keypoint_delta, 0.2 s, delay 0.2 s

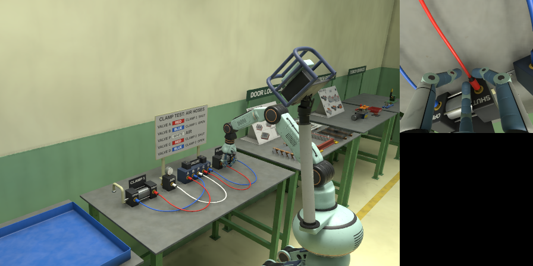R 201 884 1967, -4 100 3, -97 -4 24, 23, tips 0 -19 146, 17 10 146, -17 9 146. Base. Camera 932, 1 32 95, 100 -3 0

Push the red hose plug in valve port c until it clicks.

R501490497511501498491500503t500494500i505502500m496503501 B500500500
